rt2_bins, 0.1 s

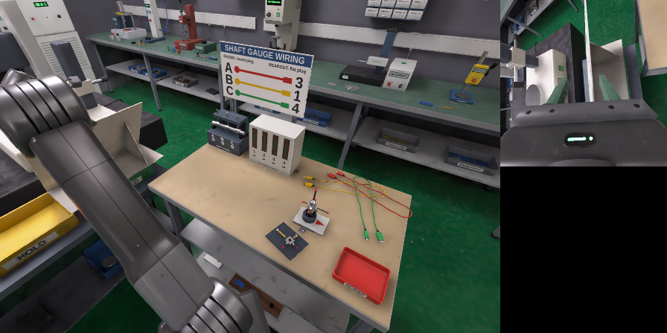R 786 287 301, 67 -21 -71, -69 -53 -50, 60. Base. Camera -87 -25 681, 73 -24 -64, -31 -95 0

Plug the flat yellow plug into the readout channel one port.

0 128 127 128 128 128 130 177 128 128 128
